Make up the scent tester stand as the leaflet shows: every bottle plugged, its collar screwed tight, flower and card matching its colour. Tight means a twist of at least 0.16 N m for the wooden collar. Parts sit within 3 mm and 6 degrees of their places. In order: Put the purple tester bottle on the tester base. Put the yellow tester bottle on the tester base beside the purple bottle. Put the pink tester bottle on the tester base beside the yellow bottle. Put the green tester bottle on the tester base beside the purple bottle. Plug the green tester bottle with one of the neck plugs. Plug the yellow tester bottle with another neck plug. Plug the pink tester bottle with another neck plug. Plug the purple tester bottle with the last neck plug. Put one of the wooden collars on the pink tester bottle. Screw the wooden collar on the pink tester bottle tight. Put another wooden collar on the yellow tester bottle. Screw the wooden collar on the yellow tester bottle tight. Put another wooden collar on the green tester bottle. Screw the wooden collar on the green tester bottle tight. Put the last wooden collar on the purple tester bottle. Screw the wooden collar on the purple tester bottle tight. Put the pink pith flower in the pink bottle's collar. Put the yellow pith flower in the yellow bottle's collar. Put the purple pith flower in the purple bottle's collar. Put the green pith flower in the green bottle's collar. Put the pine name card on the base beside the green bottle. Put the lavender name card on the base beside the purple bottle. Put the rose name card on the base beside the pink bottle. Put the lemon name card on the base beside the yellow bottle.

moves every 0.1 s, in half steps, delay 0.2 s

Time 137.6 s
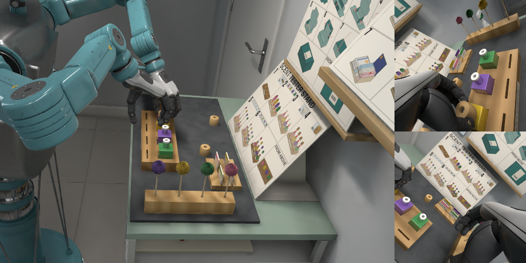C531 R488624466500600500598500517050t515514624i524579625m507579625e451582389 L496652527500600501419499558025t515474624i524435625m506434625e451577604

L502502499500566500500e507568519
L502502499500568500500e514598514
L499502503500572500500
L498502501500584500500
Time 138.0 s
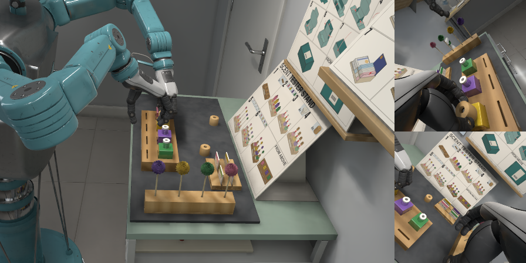C531 R488624466500600500598500517050t515514624i524579625m507579625e451582389 L497652526500600500455500589025t515474624i524435625m506434625e451584607

L499502498501596502500
L500502500500604500500
L500502500500608500500
L500502500502610499500e541504391
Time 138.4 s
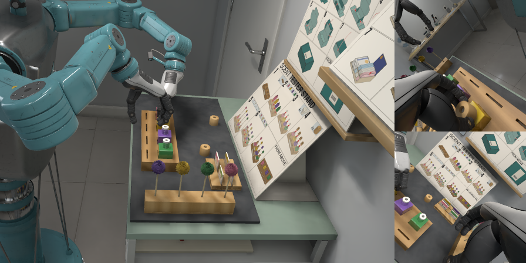C531 R488624466500600500598500517050t515514624i524579625m507579625e451582389 L497652527500600500513500599025t515474624i524435625m506434625e456599602

L499502498502612499500
L500500500502612499500
L500500500502608499500
L500500500504594499500e503486411
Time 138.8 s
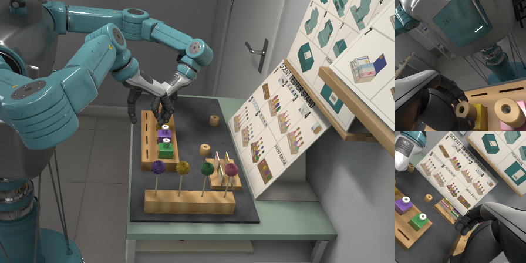C531 R488624466500600500598500517050t515514624i524579625m507579625e451582389 L497652527500600499581501559025t515474624i524435625m506434625e464602581

L500500500504574499500e498476436
L500500500504544499500
hold
L501500502503504497500
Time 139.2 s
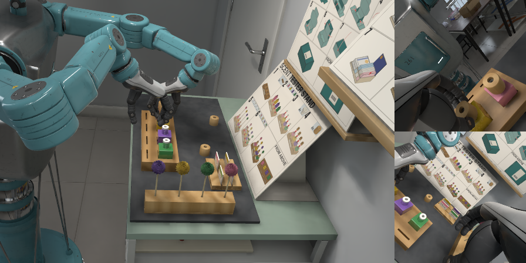C531 R488624466500600500598500517050t515514624i524579625m507579625e451582389 L496653527499600499600501495025t515474624i524435625m506435625e465600562

hold
hold
hold
hold
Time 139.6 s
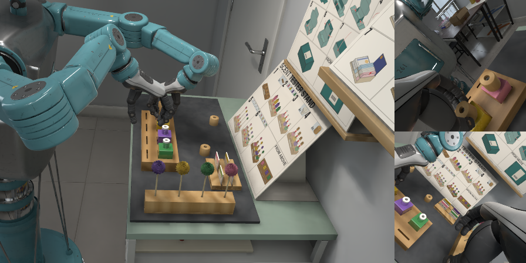C531 R488624466500600500598500517050t515514624i524579625m507579625e451582389 L496653527500600500599500487025t515474624i524435625m506435625e465599560

L500500500500492500500t500494498i499503499m500502499
L500500500500482500500t500499500i500501500m500501500
L500500500500464500500t500501500i500499500m500499500
L500500500500444500500t500501500i500498500m500498500e501498545
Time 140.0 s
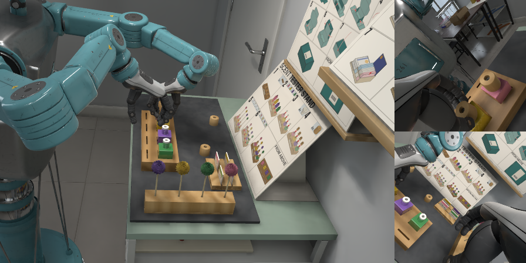C531 R488624466500600500598500517050t515514624i524579625m507579625e451582389 L496653527500600500599500489025t515475624i524435625m506434625e465599561

L500500500500418500500t501502500i500497500m500498500
L501500502500396500500t501502500i500497500m500497500
L501500502500386500500t501503500i500497500m500497500e477498621
L501498502497384499500t500502500i500497500
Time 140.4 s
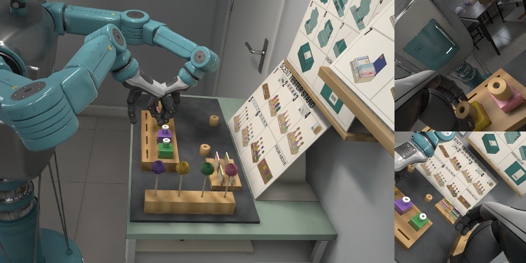C531 R488624466500600500598500517050t515514624i524579625m507579625e451582389 L496653527500600501596500530029t515477624i524433625m506433625e465599570

L500498500497384499500t500501500m500498500e459480613
L500498500497386499500t500499500
L500500500497394499500
L498500501497402499500e462446552
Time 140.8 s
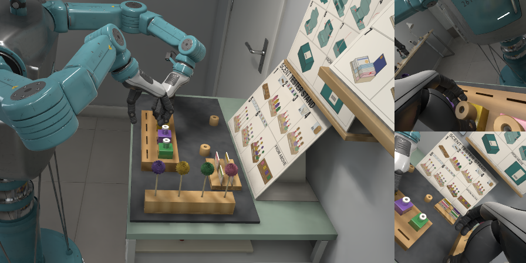C531 R488624466500600500598500517050t515514624i524579625m507579625e451582389 L497653527500600501541499591035t515479624i524429625m506430625e459597595

L500498500497416499500e472422522
L500498500497432499500
L500500500498444501500e488424481
L498500501498448501500
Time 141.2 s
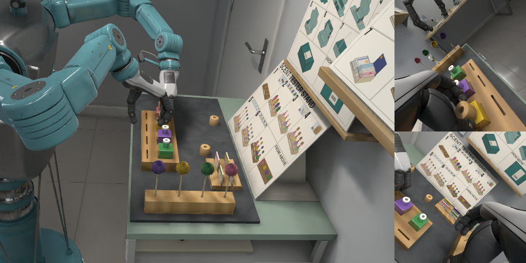C531 R488624466500600500598500517050t515514624i524579625m507579625e451582389 L497652527500600501470499595034t516478624i524429625m506429625e452586606

L498500501500446500500e494448474
L497500499501440502500e503498492
L500500500500436500500e511540511
L504498500499434498500e516550509
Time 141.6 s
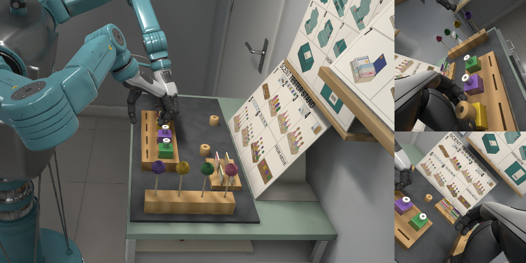C531 R488624466500600500598500517050t515514624i524579625m507579625e451582389 L496652527500600500435500576034t516478624i524429625m506429625e449571602

L504498500499422498500
L501500497500402500500
L501500497500390500500e540494417
L500500500502384499500
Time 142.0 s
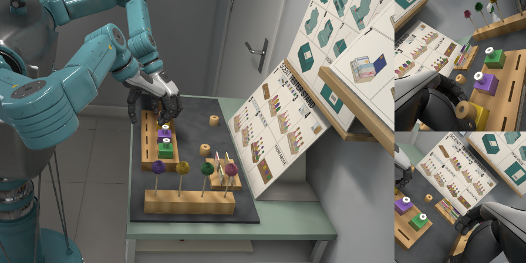C531 R488624466500600500598500517050t515514624i524579625m507579625e451582389 L497652527500600500406500535034t516478624i524429625m506429625e453579601

L500500500502384499500e534502401
L499500498502384499500
L497500499503384501500e519508402
L497500499501384502500
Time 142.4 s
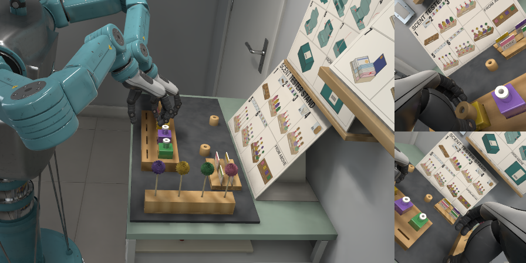C531 R488624466500600500598500517050t515514624i524579625m507579625e451582389 L497652527500600499411500454034t516478624i524429625m506429625e460579583

L499500498500384500500
L499502498500386500500e509536436
L500500500500402500500
L498500501500424500500
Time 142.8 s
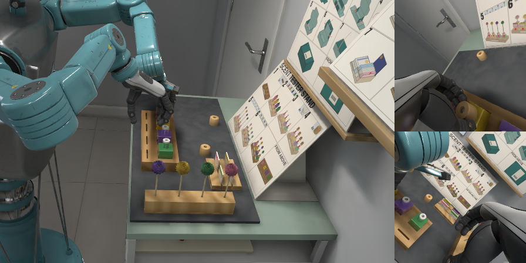C531 R488624466500600500599500517050t515514624i524579625m507579625e451582389 L497652527500600499477499403034t516478624i524429625m506429625e464584565

L498500501501446502500e497492465
L500500500500472500500
hold
L500500500500500500500
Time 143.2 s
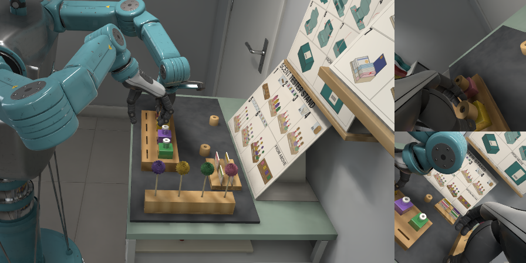C531 R488624466500600500598500517050t515514624i524579625m507579625e451582389 L496652527499600500536500407034t516478624i524429625m506429625e464587557

hold
hold
Lt499496500i500504500m500503500
L500502500500502500500t499495500i500505500m500504500
